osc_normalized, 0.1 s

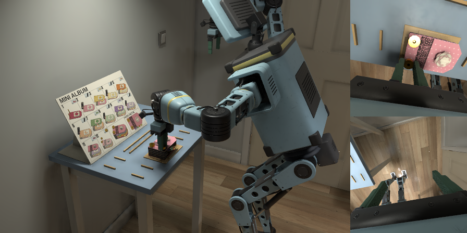R 439 -305 286, 0 0 -100, 0 -100 0, 110. L 364 447 68, 0 0 -100, -3 -100 0, 21. Base. Camera -253 1552 813, 41 -80 -44, -89 -45 0

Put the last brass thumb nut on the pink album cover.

[0.000, 0.000, 0.000, 0.000, 0.000, 0.000, -1.00, 0.000, 0.000, 0.000, 0.000, 0.000, -0.040, 0.34, 0.000, 0.000, 0.000]
